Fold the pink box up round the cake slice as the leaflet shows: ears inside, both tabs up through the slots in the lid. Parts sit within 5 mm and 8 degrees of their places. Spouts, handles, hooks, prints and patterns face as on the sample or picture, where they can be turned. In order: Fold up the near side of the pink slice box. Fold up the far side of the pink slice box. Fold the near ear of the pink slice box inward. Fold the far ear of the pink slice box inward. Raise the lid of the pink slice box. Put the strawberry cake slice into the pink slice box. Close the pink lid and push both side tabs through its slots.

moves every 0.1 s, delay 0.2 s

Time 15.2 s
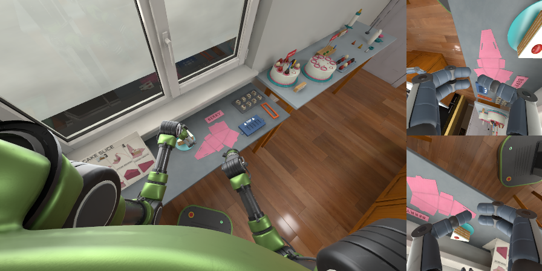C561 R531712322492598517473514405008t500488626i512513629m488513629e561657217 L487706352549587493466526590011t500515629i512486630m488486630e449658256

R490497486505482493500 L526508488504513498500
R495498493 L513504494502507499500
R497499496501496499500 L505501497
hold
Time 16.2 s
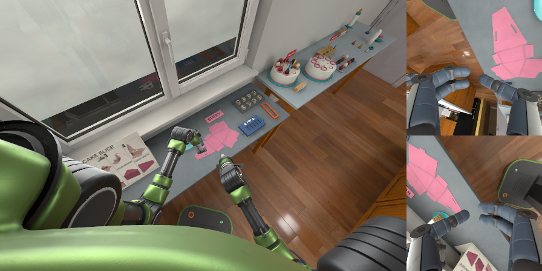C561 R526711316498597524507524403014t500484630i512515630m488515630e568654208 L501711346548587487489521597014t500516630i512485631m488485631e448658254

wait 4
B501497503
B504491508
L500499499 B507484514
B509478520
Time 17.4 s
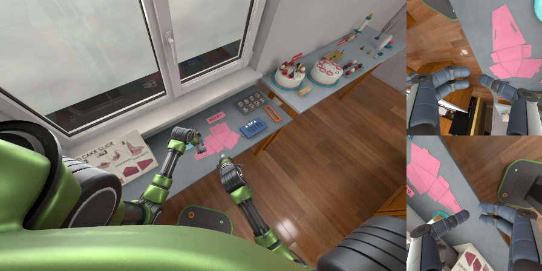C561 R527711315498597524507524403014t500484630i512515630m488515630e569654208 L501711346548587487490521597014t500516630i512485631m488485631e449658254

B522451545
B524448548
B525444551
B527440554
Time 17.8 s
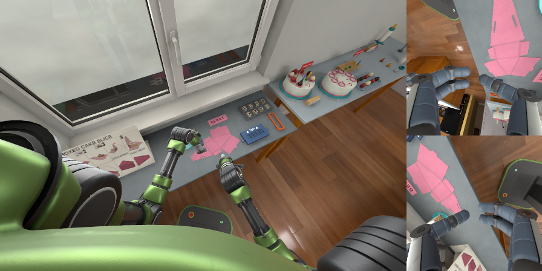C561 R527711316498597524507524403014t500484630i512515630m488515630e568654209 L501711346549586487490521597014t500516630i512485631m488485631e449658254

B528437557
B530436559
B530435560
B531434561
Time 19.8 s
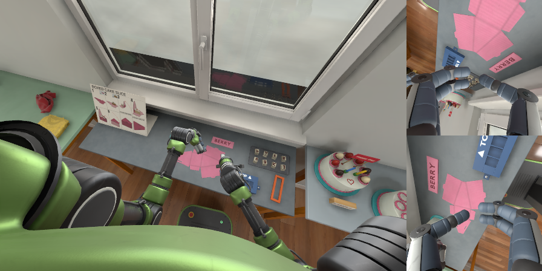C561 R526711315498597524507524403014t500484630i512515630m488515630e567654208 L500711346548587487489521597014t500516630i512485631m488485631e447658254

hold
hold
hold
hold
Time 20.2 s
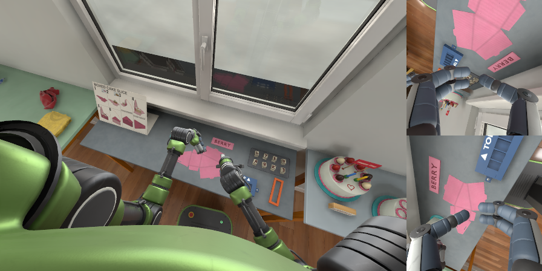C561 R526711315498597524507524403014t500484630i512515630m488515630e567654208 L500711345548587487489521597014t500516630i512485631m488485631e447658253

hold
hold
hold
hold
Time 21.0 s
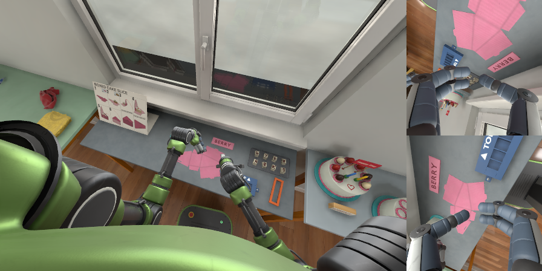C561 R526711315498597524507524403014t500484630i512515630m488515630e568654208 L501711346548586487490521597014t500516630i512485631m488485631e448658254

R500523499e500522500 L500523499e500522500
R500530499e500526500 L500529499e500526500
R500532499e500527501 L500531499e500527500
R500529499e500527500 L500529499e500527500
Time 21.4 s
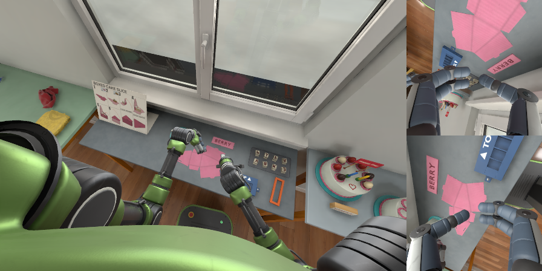C561 R526711315498597524507524403014t500484630i512515630m488515630e568654208 L501711346548586487490521597014t500516630i512485631m488485631e448658254

R500526499e500527500 L500527499e500527500
R500521499e500527500 L500522499e500527500
R500514499e500521500 L500513499e500521500
hold
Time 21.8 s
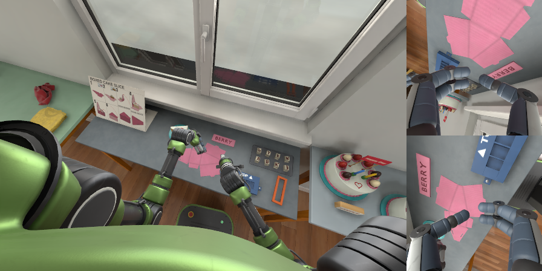C561 R526712315498597524507524403014t500484630i512515630m488515630e568654208 L501712346549586487490521597014t500516630i512485631m488485631e448658254

hold
hold
hold
R499504499 L500504499500500499500
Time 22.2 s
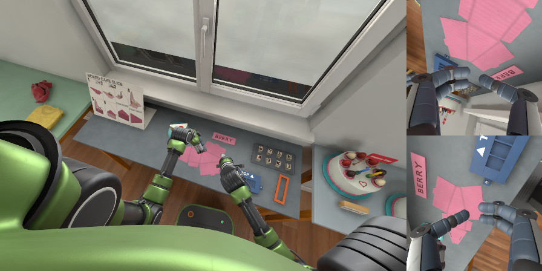C561 R526710315498597524507524403014t500484630i512515630m488515630e568654208 L501710346549586487490521597014t500516630i512485631m488485631e448658254

R499510500 L501508500500500498500
R498520500500499500500 L503516500499499496500
R497530501 L505522500499499495500
R496538501 L507529500499499493500
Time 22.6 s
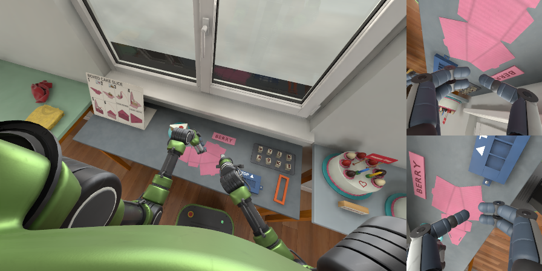C561 R526713316498597524507524403014t500484630i512515630m488515630e568654209 L501712346550586487490521597014t500516630i512485631m488485631e448658254

R495542502501499500500 L508531500499499492500
R495542501 L508533500499498492500
R496539501501498500500 L507533500499498492500
R497530501 L507532500499498493500
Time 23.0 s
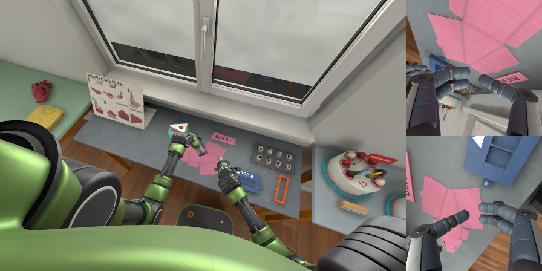C561 R525726316498597524509524403014t500484630i512515630m488515630e566655211 L504722346557581486491524597014t500516630i512485631m488485631e449658255

R498520500 L506530500499499493500
R499510500 L505525500500499495500
L503521499
L502516499
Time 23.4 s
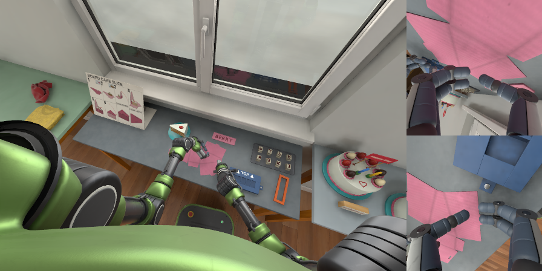C561 R524736317498597524510524404014t500484630i512515630m488515630e565656214 L506733346564576485491526596014t500516630i512485631m488485631e450658259

L501514499500500499500
L500513499
L499511499
L499509499
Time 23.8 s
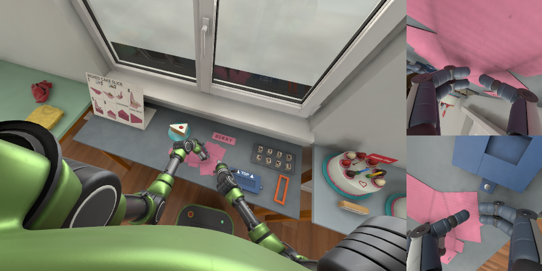C561 R524736317498597524510524404014t500484630i512515630m488515630e565656215 L507739346565574486491526596014t500516630i512485631m488485631e450657261

L499509498
L499509497
Lt500503502i500502501
Lt500504503
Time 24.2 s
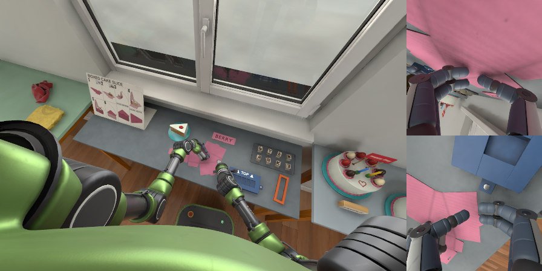C561 R524737317497597525510525404014t500484630i512515630m488515630e564656216 L507740348566574486491526596012t500514628i512483630m488485631e451657264

Lt500505503i500503502
R499500500 Li500504502
Lt500506504
Lt500507504i500505502
hold
Lt500507504i500505502
R500500502 Lt500508504
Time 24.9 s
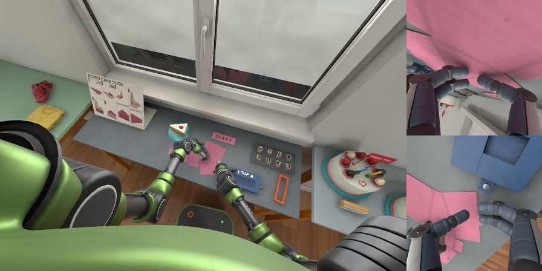C561 R524736317498597525510525404014t500484630i512515630m488515630e565656216 L507740348566574486491526596013t500514628i512483630m488485631e451657264

R500501503
Lt500508504
Lt500508505i500504502
hold
Lt500509505
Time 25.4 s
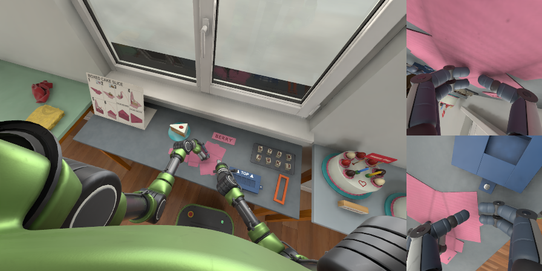C561 R524737318497597525510525404014t500484630i512515630m488515630e564656216 L507740348566574486491526596013t500515628i512484630m488485631e451657264

Li500504502
hold
R499502501 Li500504502
R499505502 Lt500510505
R500509502
R500512502
R500512502
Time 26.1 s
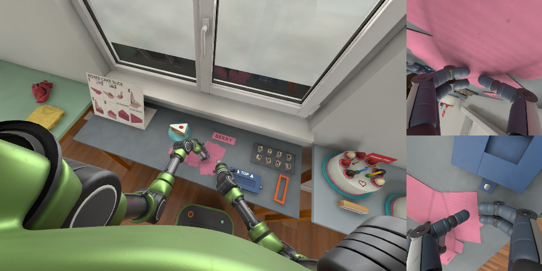C561 R523737318497597525510525404014t500484630i512515630m488515630e564656217 L507740348566574486491526596013t500515629i512485631m488485631e451657264

R500510502 Lt500510505
R500506502
R500503503 Lt500511505
R500502504
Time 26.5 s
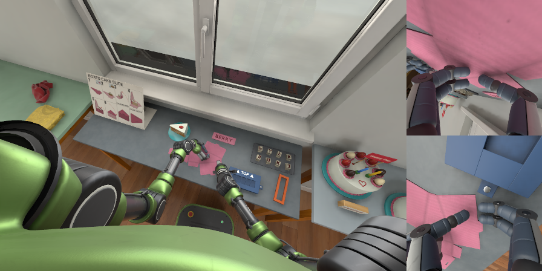C561 R524741318497597525510525404014t500484630i512515630m488515630e563657218 L507740348566574486491526596013t500515629i512485631m488485631e451657264

R499502506 Li500503501
R499502508
R499502508
hold
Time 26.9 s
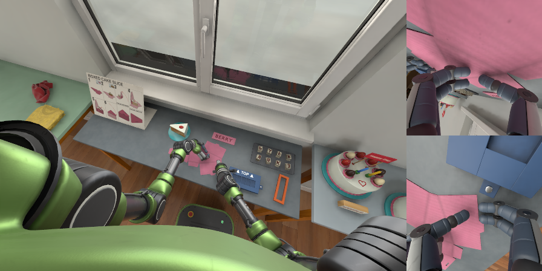C561 R523741320498597524510525404014t500484630i512515630m488515631e563657219 L507740348566574487491526596013t500516629i512486631m488485631e451657264

R500501504501500500500i500499500m500499500 Li500502501
R500499503505500500500i500498500m500498500
R500497503508500501500 Lt500511506
R500495503510500501500i500497500m500497500
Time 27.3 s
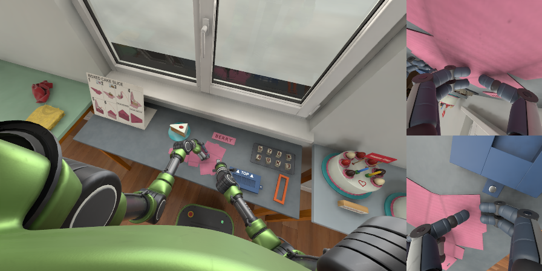C561 R523741321497597525510525404016t500484630i512517631m488517631e562657220 L507740348566574487491525596013t500516629i512486631m488485631e451657264

R501495500511500501500
R501497496512500501500i500496499m500496499 Li500501501
R500500494511500501500 Lt500512506
R500505495508499501500i500500499m500498499
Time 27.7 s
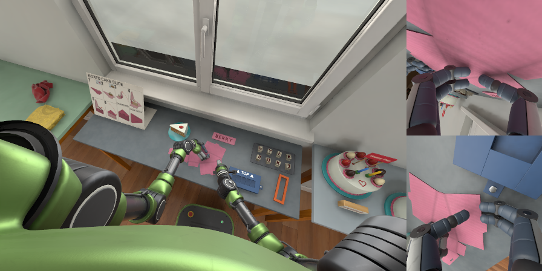C561 R524739320497593536509536407015t500484630i512515631m488517632e564656217 L507740348566574487491525596013t500516629i512485631m488485631e451657264

R499505499m500501500
R499505503i500502500 L499510498
R499504507i500503501
R499501509502501501500i500504502m500503502
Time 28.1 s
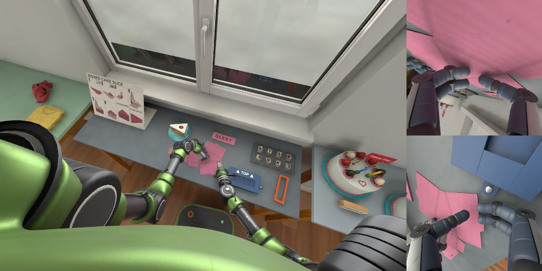C561 R524740319496590544510544411011t500484630i512512629m488512629e567656215 L507740348566574487491525596013t500515629i512485631m488485631e451658264

R499496510504501501500m500503502 Lt500513506
R499491510505501501500
R499486510505500500500
R499483509504500500500i500499500m500500499 Li500501500
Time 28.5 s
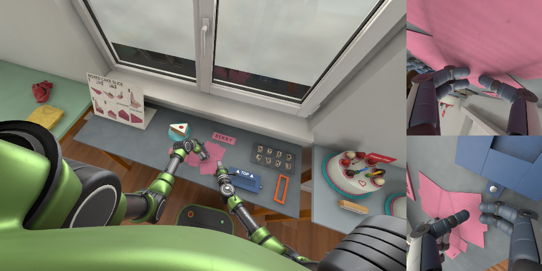C561 R523739321495589545509546411015t500484630i512516631m488515631e566656215 L507740348566574487491525596013t500515629i512485631m488485631e451657264

R499482510503500500500m500499499
R498482514 Lt500514506
R498483518500500500500
R497484522498500500500
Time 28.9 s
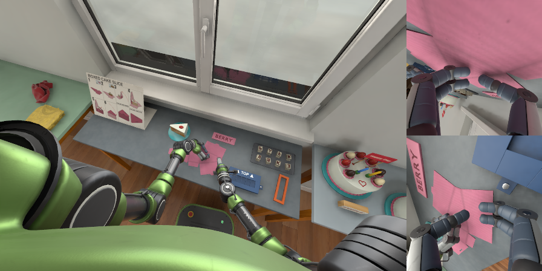C561 R523733324495587549509550414014t500484630i512515631m488516631e566656215 L507740348566574487491525596013t500515629i512485631m488485631e450657264

R497486524495500499500
R497488527493500499500
R497492525491500499500 Lt500515507
R497494521491500499500 Li500501501
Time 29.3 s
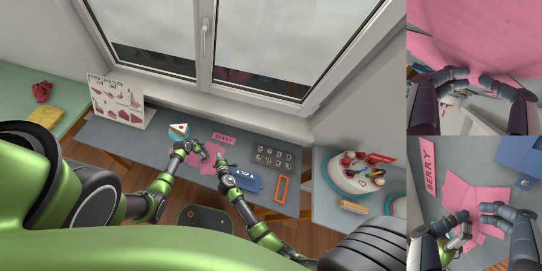C561 R522727331495588547509547412014t500484630i512515631m488515631e564656217 L507740348566574487491525596013t500515629i512485630m488485631e451657264

R498495515492500499500
R499492509492500499500
R501489505491502500500 Lt500516507
R502489505488504500500
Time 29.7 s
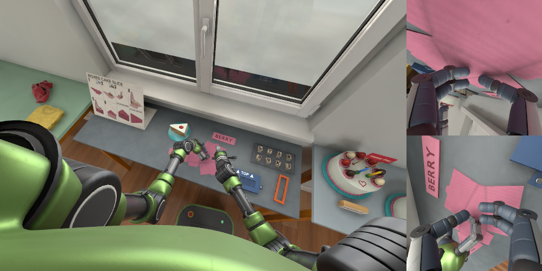C561 R522725337496593538509538408014t500484630i512515631m488515631e560657224 L507740348566574487491525596013t500515629i512485630m488485631e451657264

R503492508486507501500
R504499512486511503500 L499509498
R505505515486514504500 L499505497t500516507
R507510517486516504500 L498499494499500500500
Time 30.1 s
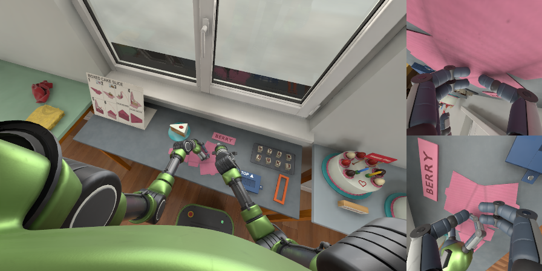C561 R523722339497597525504525403014t500484630i512515631m488515631e557658229 L507740348566574487491525596013t500515629i512485631m488485631e451657264

R507512518485517504500 L497494489499498500500t500516507
R508512518485518504500 L495494482499495500500
R507512517486518504500 L495498479499494500500t500510504i500499500
R508511516486518504500 L495504479499495500500t500504501i500499499
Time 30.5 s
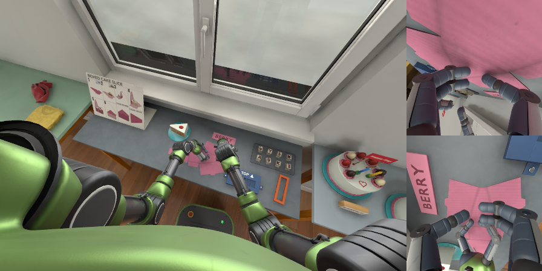C561 R525725343495600508484507402014t500484630i512515631m488515631e553657239 L507738345566574487489526596021t500523633i512486631m488485631e450658260

R508512516487517504500 L496509483499497500500t500498499
R509512516486517504500 L498514488t500494498
R509512517486517504500 L499516492t500493498
R509512517486518504500 L499517493t500492498
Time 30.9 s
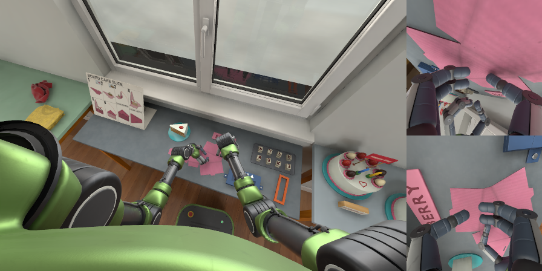C561 R528729349490599493464490407014t500484630i512515631m488515631e550655253 L505738341567574492484525596026t500528634i512485631m488485631e448658253

R508512517487518505500 Lt500492498
R508512516487517504500 L498514489t500494499
R507510514489515504500 Lt500496501
R505507510491511503500 Lt500500501i500501501m500501500
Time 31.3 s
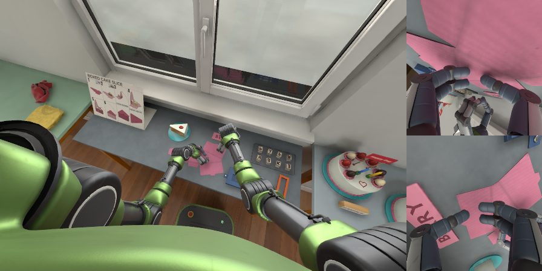C561 R530734354481596480446473420014t500484630i512515631m488515631e548649269 L505740341567574493484524596015t500517629i512485630m488485631e448658253

R504504506494507502500 L499510491t500499500i500502501m500503499
Lt500499499m500503498
Lt500499500m500502499
Lt500501501
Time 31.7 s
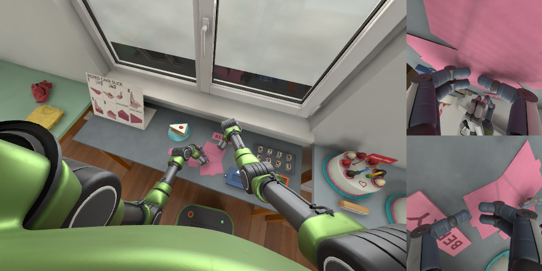C561 R532736358475593472438462431014t500484630i512515631m488515631e547641283 L505740340567574492483525595010t500514627i512486628m488486630e448658253

Li500500503m500499501
Lt500503502i500499503
hold
Li500498503m500499500
R499499499 Lm500499500
Lt500504502
hold
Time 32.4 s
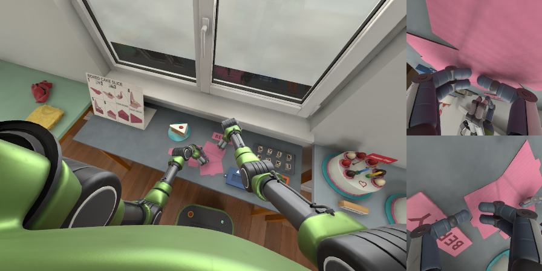C561 R532736358475593472438462431014t500484630i512515631m488515631e547640285 L505740340567574492483526595009t500513627i512488627m488487630e448658254

Lt500503502
Li500499503
Lt500502502m500501500
hold
R499496499 L498505494
R499491499 L498502494
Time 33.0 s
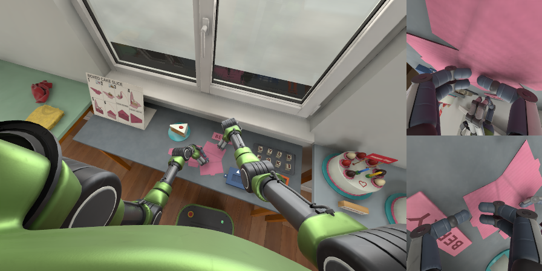C561 R532736358475593472438462431014t500484630i512515631m488515631e547641284 L505740340567574492484526595009t500513627i512487627m488486630e448658254

R499482498501500499500 L499496497
R499476497501499499500 L500491502500502500500t500502502m500499500
R498475492503496499500 L503490511500504500500i500498502
R497481486505493499500 L505492518500506500500t500502501i500498501m500498500
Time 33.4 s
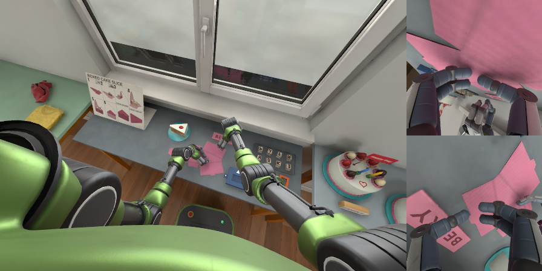C561 R532733357475593473438463431014t500484630i512515631m488515631e548642281 L505740339566574491484526595010t500514628i512488629m488487630e448658252

R496491479508489498500 L505499518500505500500t500501501
R496499474510486497500 L504505514500504500500
R494504470512484496500 L502509508
R494506468513483496500 L501510503
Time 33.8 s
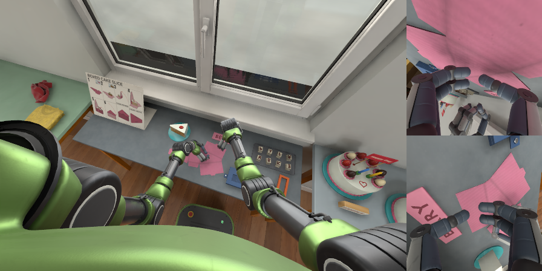C561 R531727353479595477443469423014t500484630i512515631m488515631e549648271 L507738345566574487490526596013t500516629i512486630m488485630e449658258

R493507468513483496500 L500509500
R494508468513483496500 L500509498
R494509469513483496500 Lt500503501i500500501
R494509470513483496500 Lt500504502
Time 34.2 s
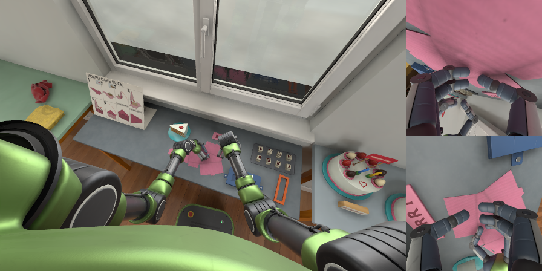C561 R529729343488599489459485410014t500484630i512515631m488515631e550655254 L507740347566574486491526596012t500514628i512484630m488485630e451657263

R494509470513483496500
R493509470513483496500 Lt500505503i500502502
R493509469513483496500 Lt500506504i500502503
R494508469513483496500
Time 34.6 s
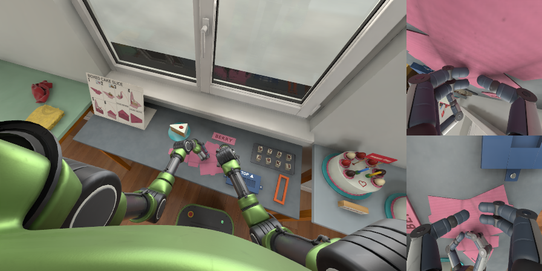C561 R527732333494600503478501402014t500484630i512515631m488515631e554658238 L507740348566574486491526596012t500513627i512483629m488485630e451657264

R494508470512483496500 Lt500507505i500503504
R495508472511484497500 Lt500508505
R495507478509487497500
R497505484506491498500 Lt500508504
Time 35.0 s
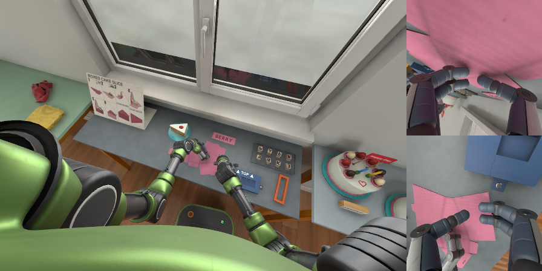C561 R525735323498599517499517401014t500484630i512515631m488515631e560657223 L507740348566574486491526596012t500514628i512484630m488485630e451657264

R498503492504495499500 L500509497t500508504
Lt500509504i500502503
hold
Lt500509505
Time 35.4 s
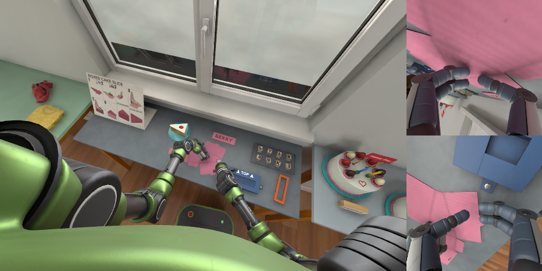C561 R524736318498597524510524404014t500484630i512515631m488515631e564656217 L507740348566574487490526596012t500514629i512485630m488485630e451657264

Lt500509505i500501504
Lt500510505
hold
R500501502
R501501503 Lt500510505i500500503
hold
Lt500511505i500499503
